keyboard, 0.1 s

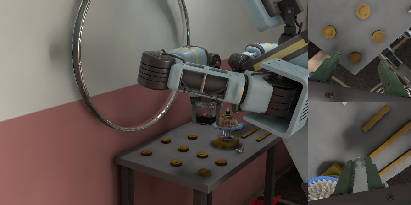R 354 503 1728, -1 100 0, 93 1 37, 21. L 176 448 1396, -1 100 0, 99 1 -13, 70. Base. Camera 620, 0 26 97, 100 1 0

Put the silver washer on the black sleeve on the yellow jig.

R> a9 r13 s17 x11
